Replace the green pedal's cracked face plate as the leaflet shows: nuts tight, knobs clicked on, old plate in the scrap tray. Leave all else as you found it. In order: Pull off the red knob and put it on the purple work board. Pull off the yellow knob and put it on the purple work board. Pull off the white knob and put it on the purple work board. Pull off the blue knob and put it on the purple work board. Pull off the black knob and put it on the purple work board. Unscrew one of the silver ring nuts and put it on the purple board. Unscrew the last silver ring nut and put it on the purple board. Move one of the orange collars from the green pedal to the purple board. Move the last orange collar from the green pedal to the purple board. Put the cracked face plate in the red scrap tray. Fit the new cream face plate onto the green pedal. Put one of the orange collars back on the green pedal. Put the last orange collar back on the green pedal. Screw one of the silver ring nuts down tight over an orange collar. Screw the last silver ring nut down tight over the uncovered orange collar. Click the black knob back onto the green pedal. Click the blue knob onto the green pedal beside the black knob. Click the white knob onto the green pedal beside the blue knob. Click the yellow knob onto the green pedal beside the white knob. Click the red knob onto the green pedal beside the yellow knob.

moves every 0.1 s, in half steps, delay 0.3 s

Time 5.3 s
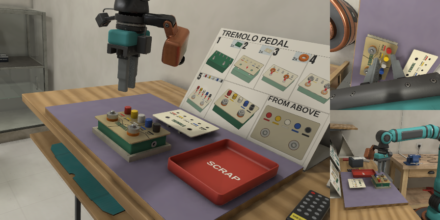C520 R483550410499600500544500590027

R501518502
hold
R500504497
hold
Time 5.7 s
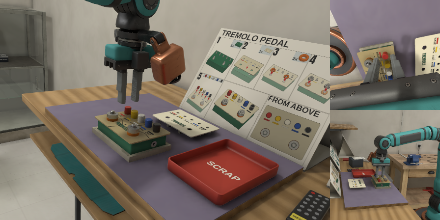C520 R484557412500600500577500564027

hold
hold
R499504498
R497512497
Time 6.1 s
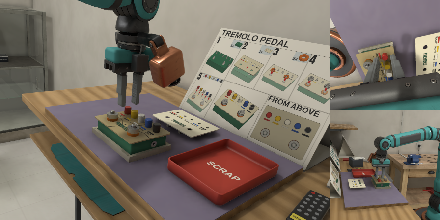C520 R485558412500600500578500563027

R497520500
R499522498
R499518498
R499512496
hold
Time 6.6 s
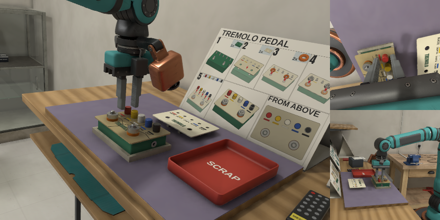C520 R484561412500600500578500563027

R499500498
hold
R499498498500500500473
hold
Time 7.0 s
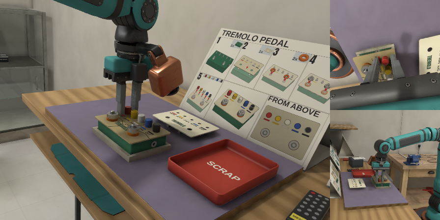C520 R484563412500600500578500563027

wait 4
R502496499
R504494502
R504490502
R503484500
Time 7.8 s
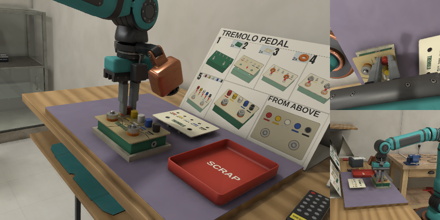C520 R484563412500600500578500563015

R499478498
R496480495
R496484495
hold
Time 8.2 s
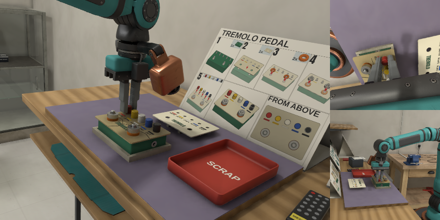C520 R485563412500600500578500563015

hold
hold
R499484498
R497474503
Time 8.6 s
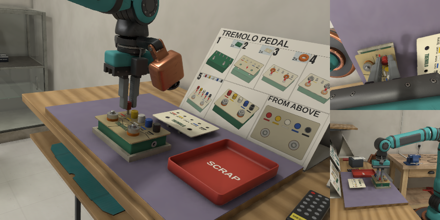C520 R484560412500600500578500563015

R484474519
R470486542
R452508567
R441526585
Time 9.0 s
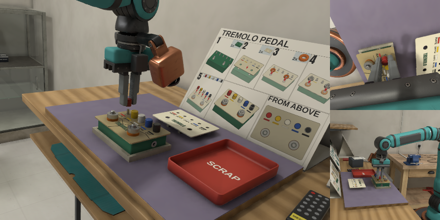C520 R484558413500600500578500563015

R436542592
R438550588
R448552574
R460552555
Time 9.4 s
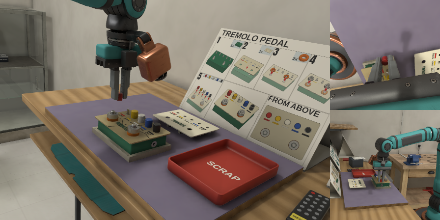C520 R476560425501600500578500563015

R476544531
R489534512
R497524503
R499514498
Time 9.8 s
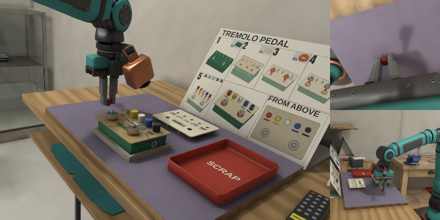C520 R468569437501600500578500563015

R499508498
R500502497500500500513
hold
R500498497
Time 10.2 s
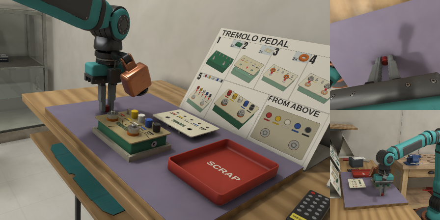C520 R467574438500600500578500563015

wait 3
R499486498
R500472494
R508458482
R521448466
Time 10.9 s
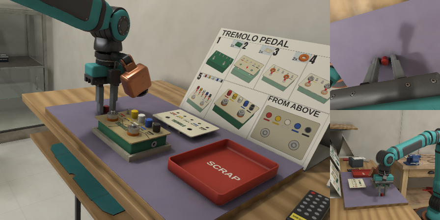C520 R467574438500600500578500563028

R538444443
R552442423
R561444408
R565450401
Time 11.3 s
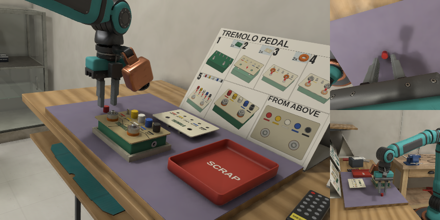C520 R469568436500600500577500563028

R565460404
R560470411
R549486426
R535500443
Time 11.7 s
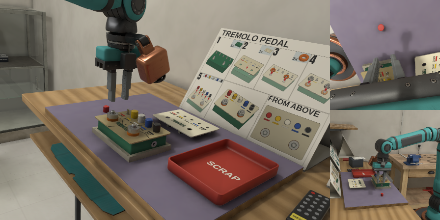C520 R478559422500600500578500563028

R521510466
R510512484
R502508493
hold
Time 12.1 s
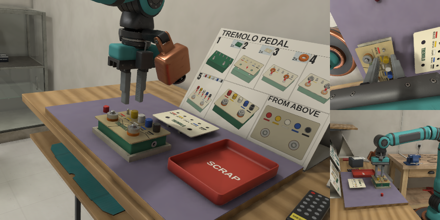C520 R487556409500600500578500563028

hold
R499498498
hold
hold
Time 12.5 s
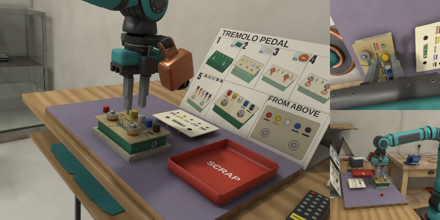C520 R489558407500600500578500563028

R500506500
R500514500500502500500
R500522500
R500524497
R500518497
R500512497
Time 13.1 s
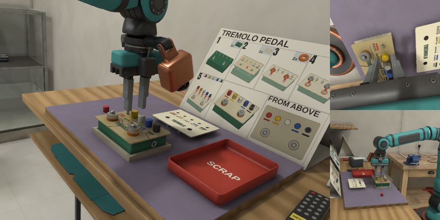C520 R489559407500600500578500563028

R499504498
hold
hold
R499498498500500500472
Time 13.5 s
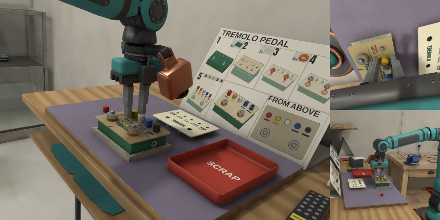C520 R489563407500600500578500562028

hold
hold
hold
hold
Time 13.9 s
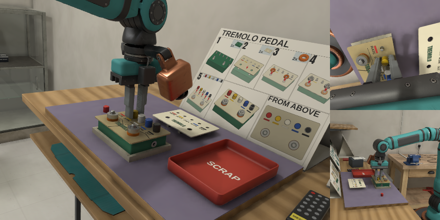C520 R489564407500600500578500562016

hold
R502496499
R504494502
R504490502
R503484500
R500478500
R497478497
hold
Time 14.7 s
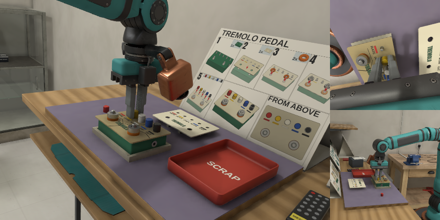C520 R489563407499600499578501563015

R497490497
hold
hold
hold
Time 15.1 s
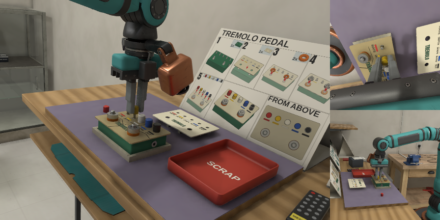C520 R489561407500600500578500562015

R499486498
R498474501
R496472517
R490480538
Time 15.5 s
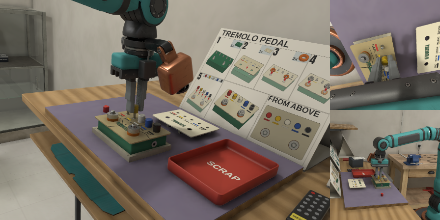C520 R489560407500600500578500562015

R483500563
R480514581
R478526591
R478534591
